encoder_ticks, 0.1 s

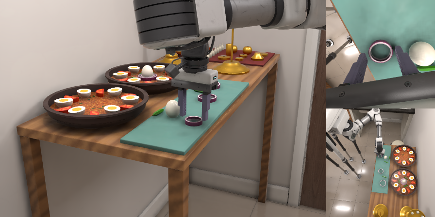R joints -67 91 105 141 -78 -80 15, 538 -11 39, 1 1 -100, 100 1 1, 55. Torso joints 677. Base. Camera 75 839 411, 52 -78 -35, -84 -54 -2
1282,3081,3245,3654,1161,1136,2213,55,677,0,0,2048

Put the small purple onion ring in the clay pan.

1286,3071,3267,3647,1183,1143,2218,55,677,0,0,2048
